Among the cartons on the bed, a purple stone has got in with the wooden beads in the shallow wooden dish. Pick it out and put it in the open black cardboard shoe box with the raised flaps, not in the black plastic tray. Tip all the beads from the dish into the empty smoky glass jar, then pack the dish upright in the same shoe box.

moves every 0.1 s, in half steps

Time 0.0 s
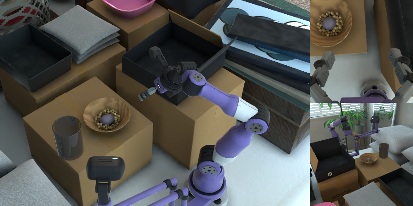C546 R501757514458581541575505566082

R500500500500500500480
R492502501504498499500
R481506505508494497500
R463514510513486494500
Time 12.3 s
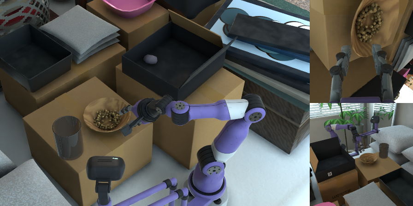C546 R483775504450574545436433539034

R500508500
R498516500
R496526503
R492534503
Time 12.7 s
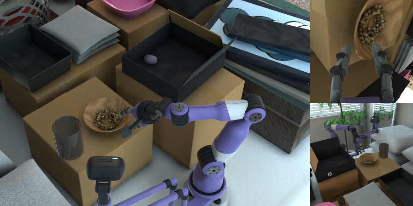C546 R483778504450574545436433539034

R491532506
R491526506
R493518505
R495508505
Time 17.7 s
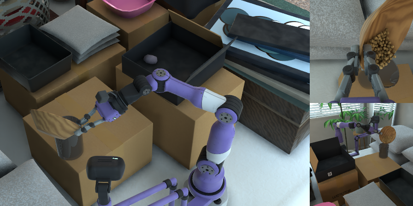C546 R451748468418544464447465577005

R501500504492500503500
R501500508485502507500
R504498512481502507500
R504498512481500507500
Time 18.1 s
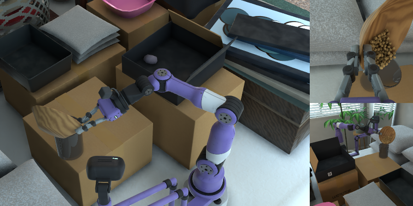C546 R452748470416536460449472581005

R504500512481500507500
R504500512481500507500
R504500510485500507500
R501498508487500504500
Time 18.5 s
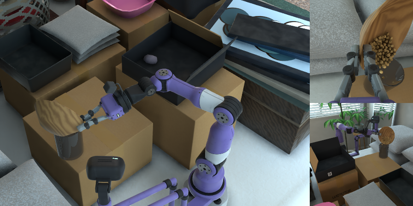C546 R453748473414526456450481585005

R501496508487500504500
R503498508489500506500
R503498508491500506500
R501498506490502504500
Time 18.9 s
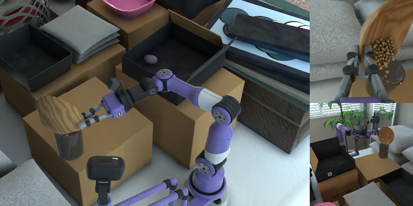C546 R453747474413520454451487586005

R501498506488502504500
R503498506489502506500
R501498506489502506500
R501498506488502504500
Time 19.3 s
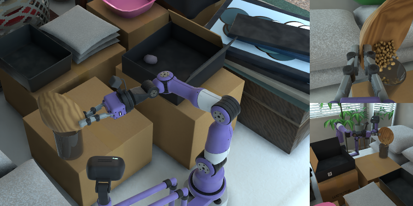C546 R454747476412512454453493588005

R501498506490502504500
R501500506490504504500
R501500506489504506500
R501500504489504506500
